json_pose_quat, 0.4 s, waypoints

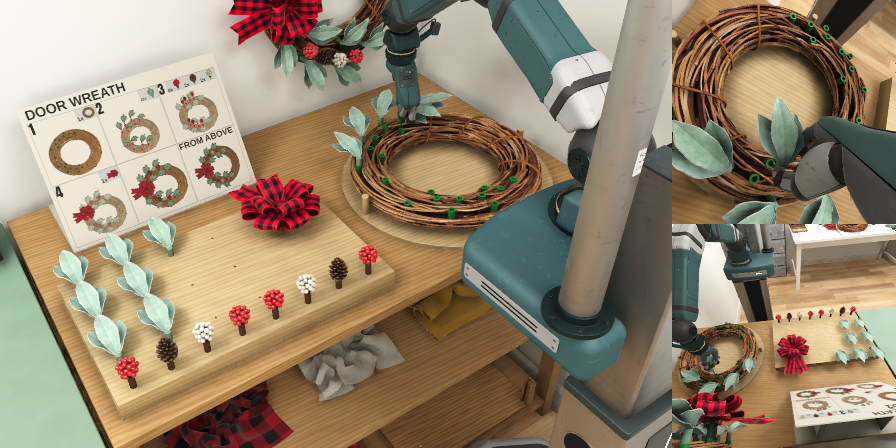R 693 -130 93, 56 -21 -80, -75 28 -60, 0, tips 18 51 119, 16 72 109, 6 43 74. Base. Camera -434 761 940, 65 -41 -64, -55 -83 -3
{"arm": {"position": [0.693, -0.130, 0.093], "rotation": [0.180, -0.540, 0.780, -0.261], "gripper": 0.000, "thumb": [0.018, 0.051, 0.119], "index": [0.016, 0.072, 0.109], "middle": [0.006, 0.043, 0.074]}, "base": [0.000, 0.000, 0.000]}

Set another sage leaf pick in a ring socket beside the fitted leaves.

{"arm": {"position": [0.694, -0.131, 0.073], "rotation": [0.177, -0.540, 0.781, -0.259], "thumb": [0.019, 0.059, 0.115], "index": [0.017, 0.067, 0.108], "middle": [0.006, 0.043, 0.075]}, "base": [0.000, 0.000, 0.001]}
